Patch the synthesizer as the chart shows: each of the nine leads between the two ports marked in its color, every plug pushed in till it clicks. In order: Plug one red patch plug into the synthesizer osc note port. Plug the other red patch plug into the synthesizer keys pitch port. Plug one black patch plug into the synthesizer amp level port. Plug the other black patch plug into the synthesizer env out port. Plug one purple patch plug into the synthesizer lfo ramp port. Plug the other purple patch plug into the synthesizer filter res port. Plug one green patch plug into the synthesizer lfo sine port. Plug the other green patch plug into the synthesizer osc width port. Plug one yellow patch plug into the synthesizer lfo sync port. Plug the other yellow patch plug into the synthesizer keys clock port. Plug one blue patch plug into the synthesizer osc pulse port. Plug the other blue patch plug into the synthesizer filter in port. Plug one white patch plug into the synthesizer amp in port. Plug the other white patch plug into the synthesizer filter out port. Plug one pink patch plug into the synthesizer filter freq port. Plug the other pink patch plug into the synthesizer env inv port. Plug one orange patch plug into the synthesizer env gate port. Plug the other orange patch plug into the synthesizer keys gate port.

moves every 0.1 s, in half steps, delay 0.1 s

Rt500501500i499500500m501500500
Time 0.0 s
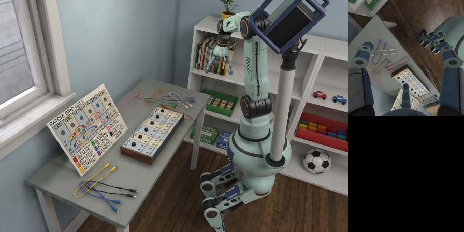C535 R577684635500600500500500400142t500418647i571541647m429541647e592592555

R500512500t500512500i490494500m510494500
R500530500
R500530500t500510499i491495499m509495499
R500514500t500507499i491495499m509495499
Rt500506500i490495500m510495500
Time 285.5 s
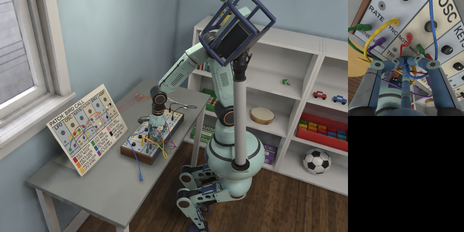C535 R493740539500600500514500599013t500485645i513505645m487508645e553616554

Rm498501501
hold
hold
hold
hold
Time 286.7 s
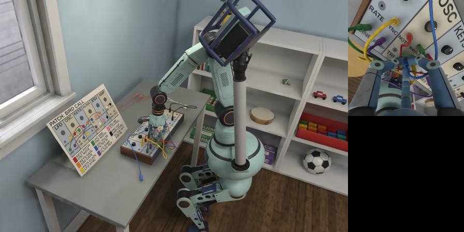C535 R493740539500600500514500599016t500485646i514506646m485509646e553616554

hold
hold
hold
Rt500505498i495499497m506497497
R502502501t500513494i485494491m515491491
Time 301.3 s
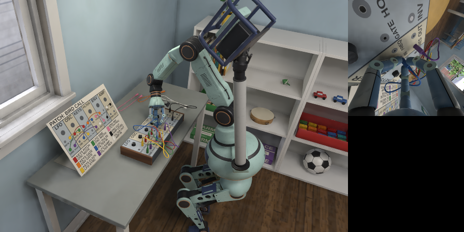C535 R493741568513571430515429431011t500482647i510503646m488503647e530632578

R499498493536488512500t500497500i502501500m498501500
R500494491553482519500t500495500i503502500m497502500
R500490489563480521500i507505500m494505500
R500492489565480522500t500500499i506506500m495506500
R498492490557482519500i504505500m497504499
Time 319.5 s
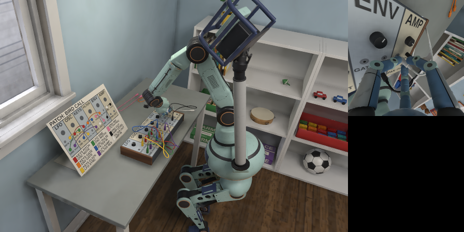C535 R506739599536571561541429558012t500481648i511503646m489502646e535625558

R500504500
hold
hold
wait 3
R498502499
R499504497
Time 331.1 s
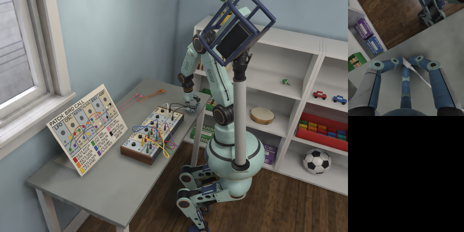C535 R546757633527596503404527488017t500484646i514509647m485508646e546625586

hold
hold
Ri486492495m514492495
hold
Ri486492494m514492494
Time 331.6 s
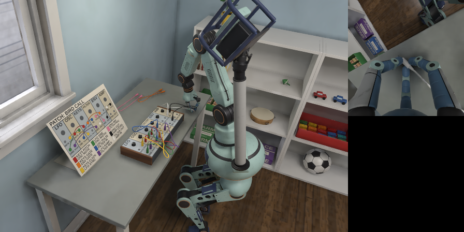C535 R546757633527596503404527488013t500484647i512506646m488506646e546625586

Ri483491491m516492492
hold
Ri484494491m516495492
Rt500503500
hold
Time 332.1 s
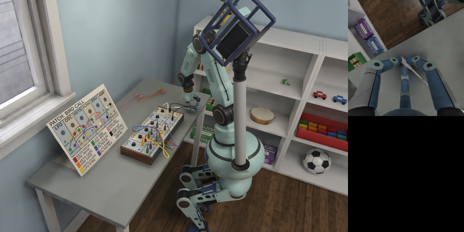C535 R546757633527596503404527488012t500481648i511503647m488503647e546625586

hold
R503486499
R501466498
R500454500
R500454500
R500464500
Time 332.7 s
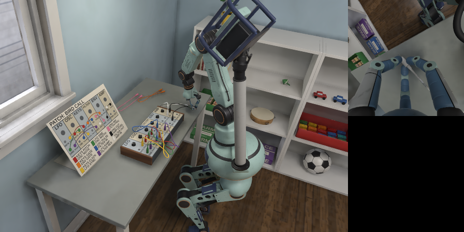C535 R547751633526596503404527488012t500481648i511503646m488503647e549622581

R500476500
R499486502
R499492502
hold
hold
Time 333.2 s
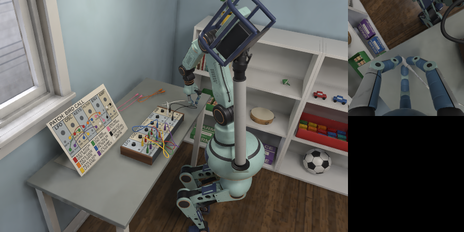C535 R547745633526596503404527488012t500481648i511503646m488503647e552620577

hold
R499500497
R498500495 B499499500
R496500494 B498497500
R492500492 B497495500
R490500489 B496493500
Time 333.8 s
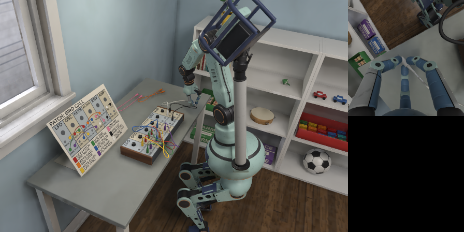C535 R547745632527596503404527488012t500481648i511503646m488503647e552619577

R488500484 B495491500
R486500481 B494490500
R485502480 B493489500
R483502479 B492489499
R482500477 B492488499
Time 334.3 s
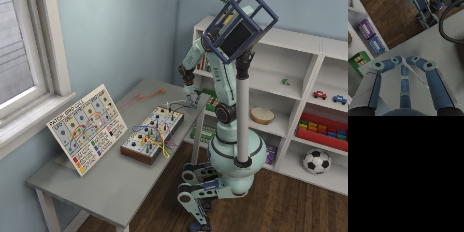C535 R546745632527596503404527488012t500481648i511503646m488503647e555619579

R483500475 B492487500
R482500477 B492487500
R480500476 B492487500
R481500474 B492487500
R482500477 B492487500
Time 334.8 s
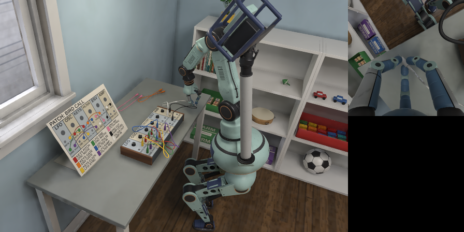C535 R547745632527596503404527488012t500481648i511503646m488503647e560618583

R482500477 B492487499
R484500478 B492488499
R486500481 B493490500
R488500484 B494491500
R487500485 B495492500
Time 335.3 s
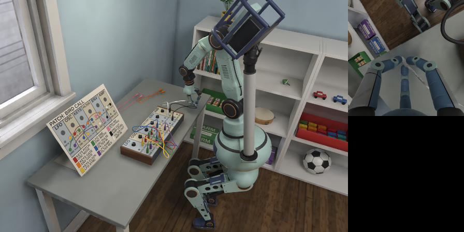C535 R547745632527596503404527488012t500481648i511503646m488503647e565618587

R490500489 B497494500
R493500490 B498496500
R496500494 B498497500
hold
hold
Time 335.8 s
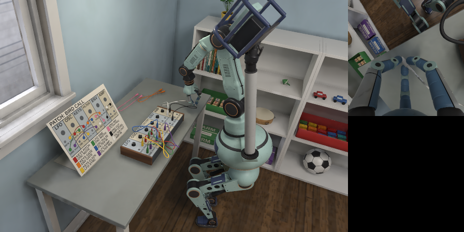C535 R547745633527596503404527488012t500481648i511503646m488503647e567618589

hold
R496480494
R494456489500502500500
R490430483500510500500
R484412478500520500500
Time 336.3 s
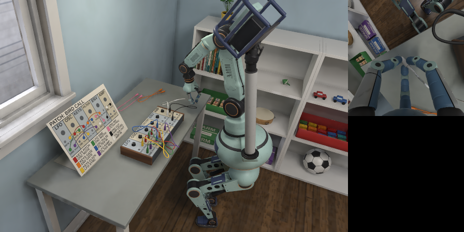C535 R546738631527596503404527490012t500481648i511503646m488503647e570617586

R480404467499530502500
R473406458498538504500
R463420440499542508500
R452440425501544512500
R444462412505548519500
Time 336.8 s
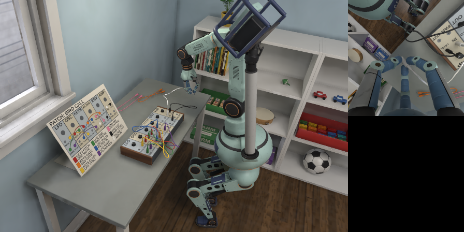C535 R538715619521598496405522521012t500481648i511503646m488503647e583613575

R444484408508550526500
R444494403514550532500
R444500403521550537500
R451502413523542538500
R458502422524534535500
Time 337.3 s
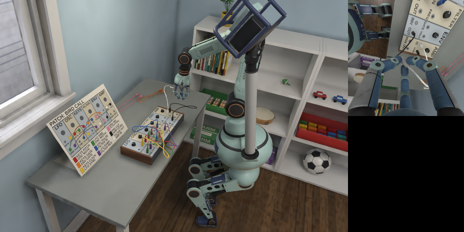C535 R522711594494599508422490562012t500481648i511503646m488503647e600611572

R461506429527532534500
R462520431529530533500
R463530434531526529500
R464540438534524528500
R469562447537524529500
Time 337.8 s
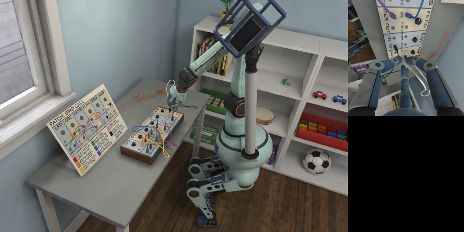C535 R511716577474587541449452571012t500481648i511503646m488503647e595612582

R477580457536522527500
R486576472524514519500
R494558489509506508500
R501540498
R501526498
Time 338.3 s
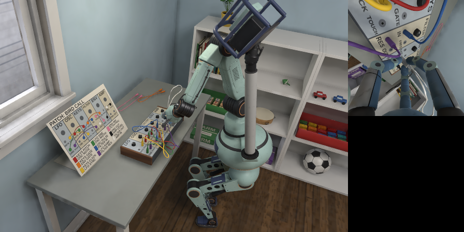C535 R506732570469571563467429563012t500481648i511503646m488503647e565618566

R498514499
R498506499
hold
hold
hold
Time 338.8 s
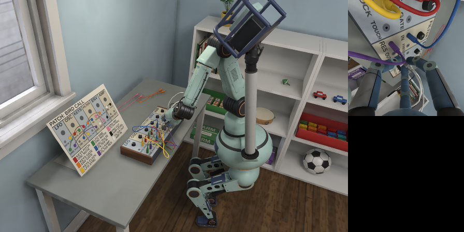C535 R506735570468571563467430563012t500481648i511503646m488503647e562620564

hold
R505508502
R511516505499500502500
R509514504
R504510502
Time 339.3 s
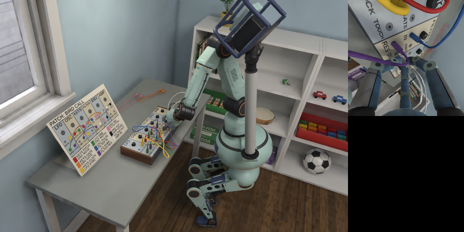C535 R507738570468571563468429563012t500481648i511503646m488503647e561620564

R500510500
R498510499
R500506500
R500504500
hold
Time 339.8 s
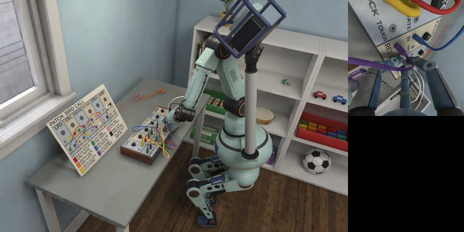C535 R508739570468571563468430563011t500482648i511503646m488503647e560621563

hold
hold
hold
hold
hold
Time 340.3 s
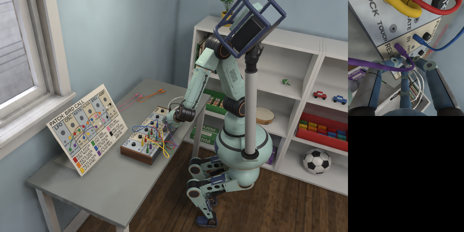C535 R507740570468571563468430563011t500482648i511503646m488503647e559621563

R500502500
R501504498
R501506498
R501508498
R500508500
hold
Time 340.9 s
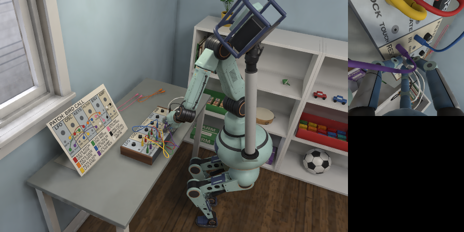C535 R508741570468571563468429563011t500483648i511503646m489503647e559621562

R500504500
hold
hold
hold
hold
R497502501493504497500t500501500i492497496m508498496
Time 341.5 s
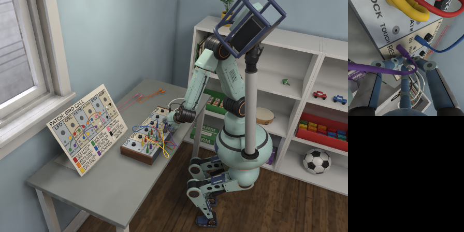C535 R508741570468571563468429563011t500483648i511503646m489503647e558622562

R497500503482508492500t500501500i499500500m501500500
R498498505464512487500t500497500i502501500m498501500
R498496510448516479500t500495500i503503500m497502500
R495494511440520478500t500494499i507506499m494505499
R493494510437522479500t500498499i506506500m495505500
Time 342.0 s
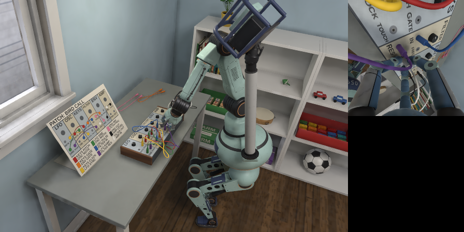C535 R508741570478584550468446578014t500482648i513503647m487504647e565618570

R492494508443518481500i504504500m497504500
R492496508456514485500t500501499i501502500
R496498505472510490500i499501500m500501500
R497500501484504493500t500501500
R501500498493502497500
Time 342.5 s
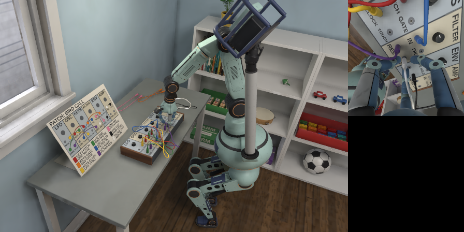C535 R507740572499600503479496598025t500479646i518510646m482509647e569616576

Rm500501500
hold
hold
hold
hold
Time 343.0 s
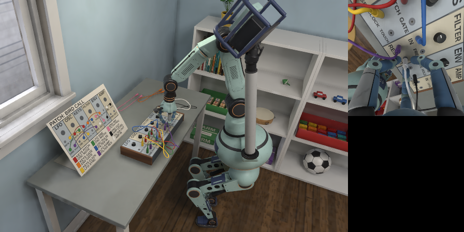C535 R507740571500600500480500598024t500480647i517510646m482510647e568617576

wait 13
R503500499t500506500i496498500m504498500
R504500500
Rt500506500i496498500m504497500
Rt500506500i496498500m505497500
Rt500506500i496498500m505497500
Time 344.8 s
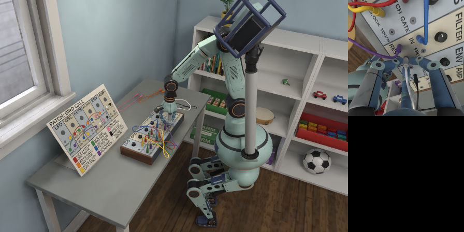C535 R507740571500600500480500598015t500485647i514508646m486508647e569616576

Rt500506500i496497500m505497500
Rt500500499i496497500m501500500
R500502500t500511495i489493494m512493494
R500506500t500520489i478487485m523487484
R501512498t500523486i475485480m527485480
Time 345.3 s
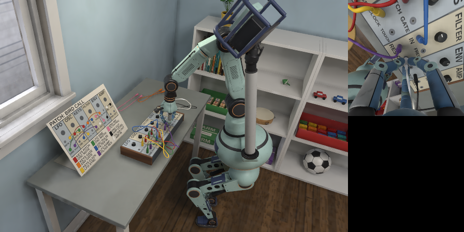C535 R507740571500600500480500598008t500489647i511506647m489506647e569616576

R501516498t500524485i473484479m528484478
R500518500t500524485i472484478m529483477
R500520500
R500522500
hold
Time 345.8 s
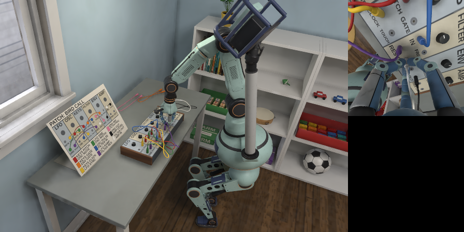C535 R507742571500600500480500598005t500491646i510506646m490506646e567617576

hold
R500510500
R502506501
hold
hold
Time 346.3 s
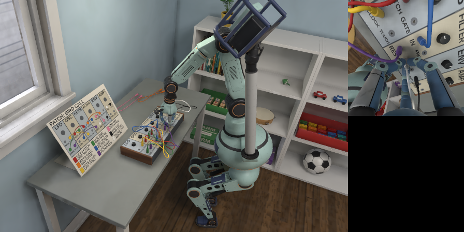C535 R507742571500600500480500598005t500491646i510506646m490505646e567617576

hold
R500506500t500521487i475485481m526485480
R500502500t500510493i486492490m515492490
R500492500t500497499i500500498m501500498
R500478500t500492500i505503500m496503500
R500456500t500493500m495503500
R500440500t500494500i504503501
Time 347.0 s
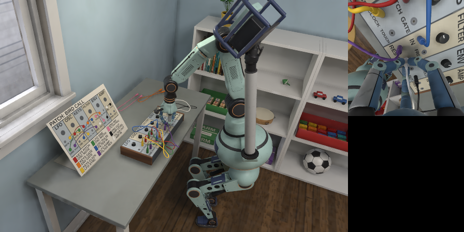C535 R507741571500600500480500598010t500487646i512507646m488507646e568617576

R500444500t500498501i502501501
R500448500m500500501
R500434500t500501500i499500500m501500500
R500420500
R500426500
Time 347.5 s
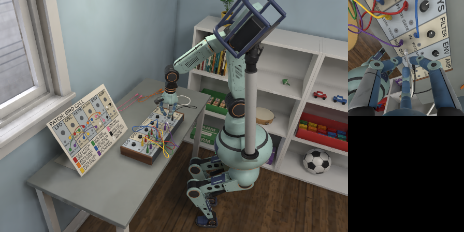C535 R507726571500600500480500598019t500482647i515509647m484509647e579613577

R500444500
R500462500
R500476500
R500486500
R498494499
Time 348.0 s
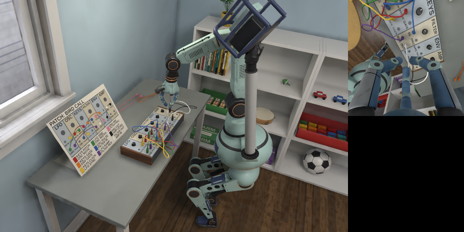C535 R507710571500600500480500598018t500483646i514509647m486509647e587612577

R498498499
R500500500
hold
hold
B503499500
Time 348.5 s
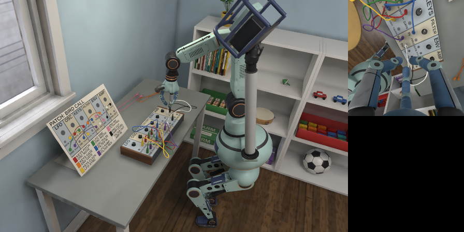C535 R507709571500600500480500598018t500483646i514509647m486509647e587612577

B512496500
B519494501
B516495501
hold
hold
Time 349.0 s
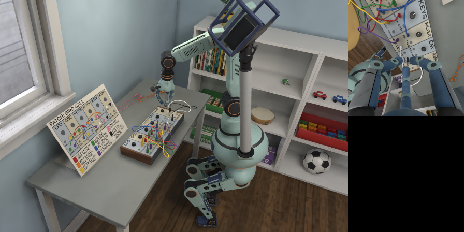C535 R501709573501600500480500598018t500483646i514509647m486509647e581612580

hold
hold
hold
hold
R490500518
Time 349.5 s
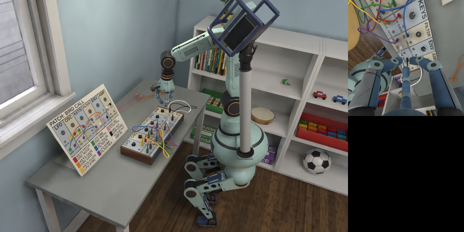C535 R502709573500600500480500598018t500483646i514509647m486509647e581612580

R478500541500496500500
R465502565500484500500
R456502581500470500500
R449502591502458501500
R446502599502448501500
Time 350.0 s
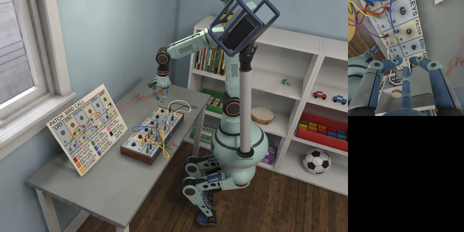C535 R495709586500600499468501595018t500483646i514509647m486509647e574613580

R445502600502442501500
R445504600500436500500
R446504599501430498500
R445502600501426498500
R446502599501424498500
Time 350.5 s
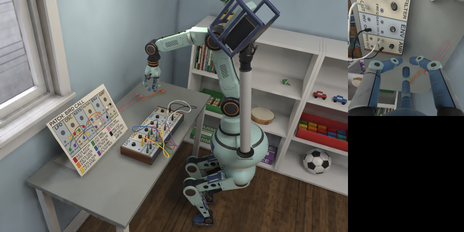C535 R482710610501600499427502568018t500483646i514509647m486509647e557619586

R445504600500422496500
R445504596501424494500
R444504598501422492500
R444504598502422490500
R444506598504424491500
